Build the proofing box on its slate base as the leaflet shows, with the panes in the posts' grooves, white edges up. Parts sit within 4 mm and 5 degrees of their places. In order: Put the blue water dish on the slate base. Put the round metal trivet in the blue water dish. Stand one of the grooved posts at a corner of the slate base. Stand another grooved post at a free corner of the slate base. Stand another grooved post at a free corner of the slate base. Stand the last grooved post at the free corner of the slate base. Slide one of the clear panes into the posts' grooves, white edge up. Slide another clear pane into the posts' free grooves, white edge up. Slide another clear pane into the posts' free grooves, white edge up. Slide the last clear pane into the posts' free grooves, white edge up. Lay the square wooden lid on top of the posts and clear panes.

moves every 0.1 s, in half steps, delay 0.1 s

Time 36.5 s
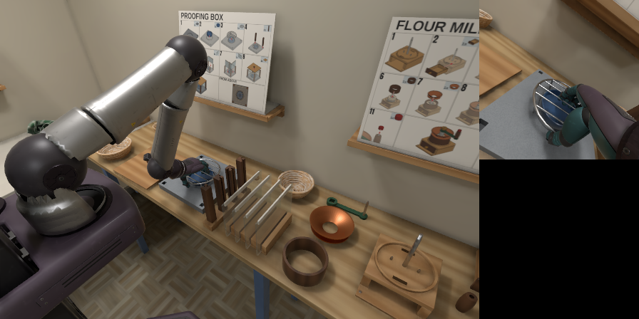C536 R443664444503597525555478581068t514508624i521593626m504589625r488589622l472590609e465540402

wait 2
Rt499509500i500495500m500495499r500497500
R498502494t500499500i500499500m500499500r500500501l500499500
Rt500498500i500502500m500502500r500502500l500501500
R496502492t500497500i500504500m500504500r500504500l500503499
Rt500487500i500508499m500512500r500509499l500510496
Rt500486500i500512497m500512500r500511500l500509496
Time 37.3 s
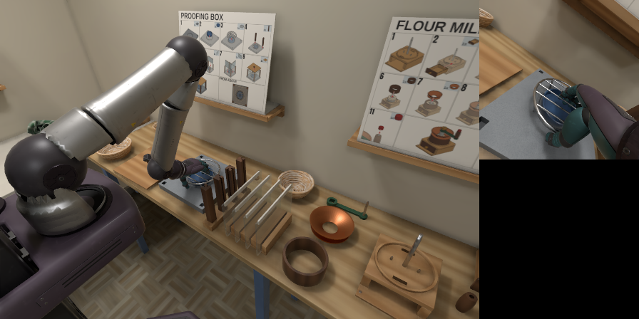C536 R443664444502597525555478581076t514504624i521598626m504592625r487593622l472592608e465541402

Rt501491500m500507500r500507500l500509496
Ri500501500m500501500l500503498
Ri500495502
Rt500501500i500494502
Ri500495501l499502499
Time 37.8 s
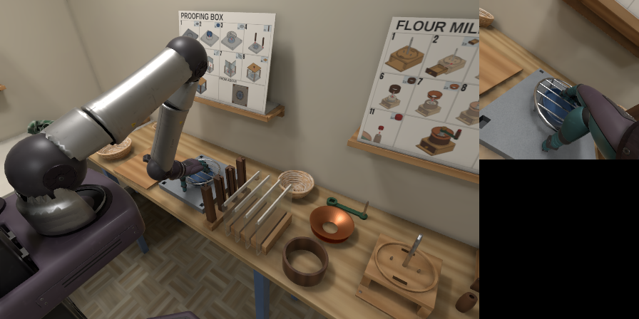C536 R442664443502597525555478581096t515492624i521604625m504602626r487602622l473598605e465541402

hold
R500494496
R500484496e506488496
R500466496e506470496
R500448498e504452496
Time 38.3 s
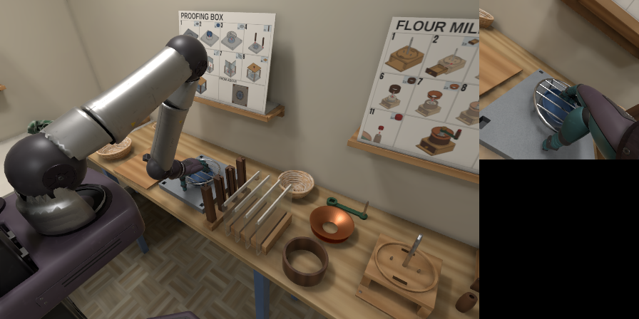C536 R442663443502597525555478581093t515493624i521600625m504601626r487602622l473599605e465540402

R500436498e500438496
R500436498e498436498
R500438498e498438498
R500448498e500448500
R500448498e500450500
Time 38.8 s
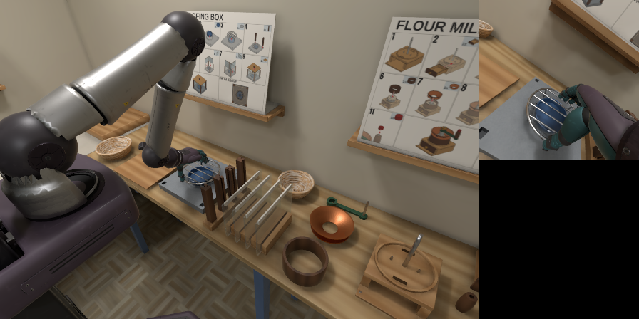C536 R442651443502597525555478581093t515493624i521600625m504601626r487602622l473599605e465529401

R500448498e502452500
R500446498e502450502
R500454498e502456504
R500470498e502472504
Re500486504
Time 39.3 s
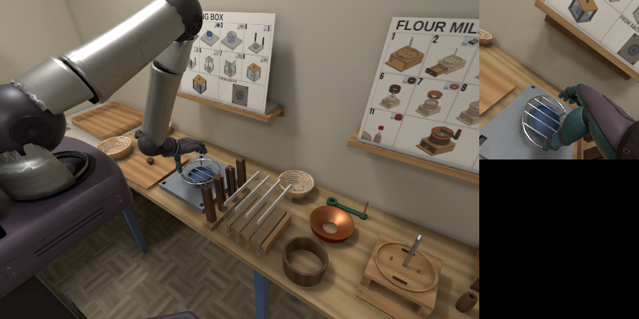C536 R442640443502597525555478581093t515493624i521600625m504601626r487602622l473599605e465518401

R500494496
hold
hold
hold
hold
hold
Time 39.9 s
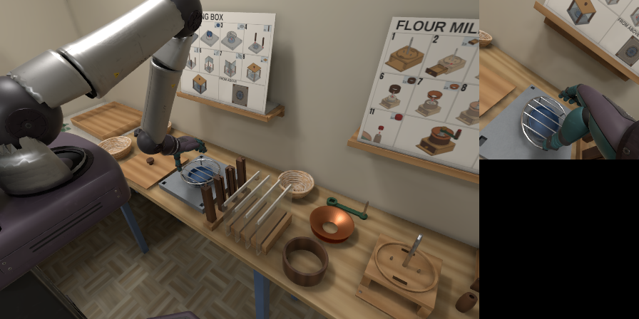C536 R442639443502597525555478581093t515493624i521600625m504601626r487602622l473599605e465516401

Rt500499500i500501500r500498500
Rt500497500i501503500m501501500r500476498l500492503
Rt500496499i502504499m502503500r501448480l503465501
Rt500496499i502504499m502505500r502445455l506443479
Rr503467452l505454454
Rr501491470l502480457
Rl500500478
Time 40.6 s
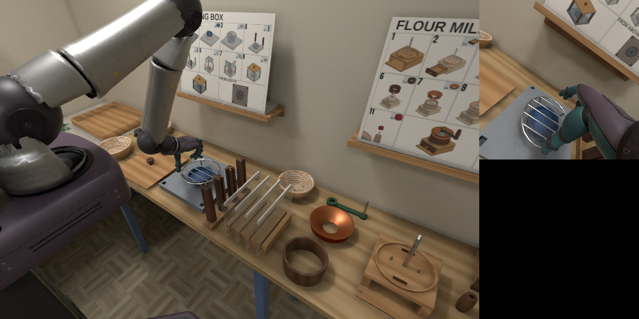C536 R442639443502597525555478581096t515488623i523606624m506605626r489542588l478547596e465516401

Rr500500498l501500495
R502498494t500507501i500493501m500493499r500501496l501500496
R510492478494502496500t500512501i500488501m500488499
R519482456488502490500t500514501i500487500m500488500
R531470428478506484500t500511501i500488500m500487501r500500499
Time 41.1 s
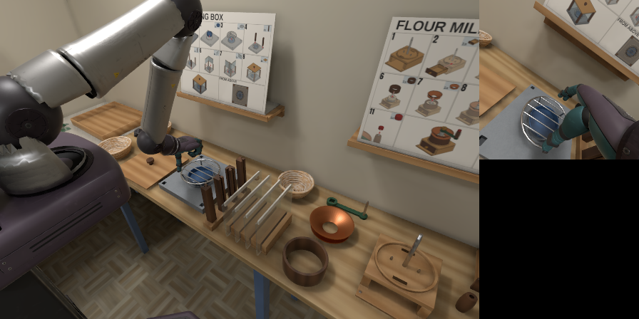C536 R443639442503597524555478581091t515493624i523598625m506599625r490540567l479539560e465516401

R541462406470508480500i500488500m500487500
R549458391464510476500i500487500m500488500
R553456383462510476500t500501498i501488500m500488500
R553456381462510474500t500507499i500489500m500488500e468428480
R553456381462510474500t500510500i500495500m500495500
